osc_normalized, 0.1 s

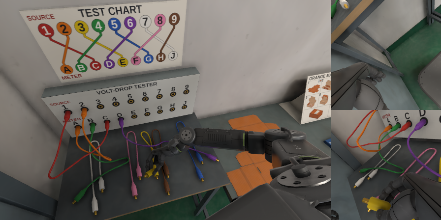R 369 -94 956, -56 69 -45, 83 46 -33, 14, tips 12 26 104, 20 52 105, 6 53 105, -8 36 47, -19 35 43. L 123 222 793, -34 6 -94, -94 4 34, 81, tips 13 10 103, 18 -89 104, 3 -90 105, -11 -90 102, -24 -88 86. Base. Head -26 47. Camera 123 -36 1573, 61 -30 -73, -43 -90 0

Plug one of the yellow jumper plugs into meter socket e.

[0.024, -0.018, 0.029, 0.034, 0.128, -0.118, 0.99, 0.000, 0.000, 0.000, 0.000, 0.000, 0.000, 0.000, 0.000, 0.000, 0.000, 0.000, 0.000, 0.000, 0.000, 0.000, 0.000, 0.000, 0.000, 0.000, 0.000, 0.000, -1.00, 0.000, 0.000, 0.000, 0.000, 0.000, 0.000, 0.000, 0.000, 0.000, 0.000, 0.000, 0.000, 0.000, 0.000, 0.000, 0.000, 0.000, 0.000, 0.000, 0.000]
